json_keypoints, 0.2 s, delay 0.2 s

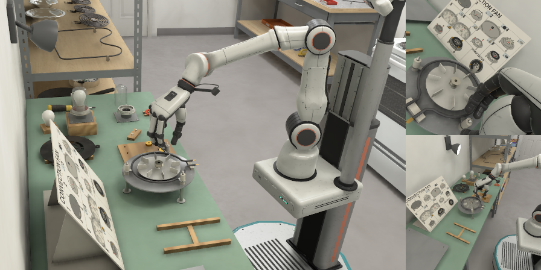R 551 -138 120, 2 3 -100, 98 19 3, 29, tips 21 41 177, 34 92 178, 9 91 178, -14 57 94, -31 56 84. Base. Camera 1146 1112 919, -44 -76 -48, -88 47 8
{"arm": {"points": [548.3, -142.1, 239.5, 526.9, -142.6, 118.9, 575.1, -133.4, 120.3], "thumb": [21.4, 41.2, 176.7], "index": [33.6, 91.7, 178.4], "middle": [9.3, 91.5, 177.8], "ring": [-14.2, 57.0, 93.8], "little": [-30.8, 55.8, 84.1]}, "base": [0.0, 0.0, 0.000]}

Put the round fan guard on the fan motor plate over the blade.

{"arm": {"points": [548.5, -142.3, 273.6, 527.0, -142.9, 153.0, 575.4, -133.7, 154.4], "thumb": [21.6, 41.1, 176.7], "index": [33.6, 91.8, 178.4], "middle": [9.3, 92.2, 177.9], "ring": [-14.2, 56.8, 93.7], "little": [-30.5, 56.0, 84.2]}, "base": [-0.1, 0.1, 0.000]}
